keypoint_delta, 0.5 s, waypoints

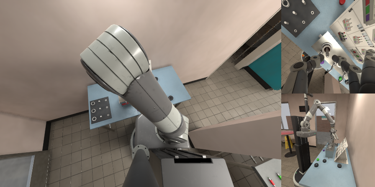R -157 706 396, 1 100 5, 45 -5 89, 23, tips 0 -24 176, 30 118 163, 0 22 178, -30 124 158. Base. Head 0 63. Camera 944, 0 89 45, 100 0 0

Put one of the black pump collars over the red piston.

R500486500502500504498500496t500500500i500507494m500500500r500500500 B500500500
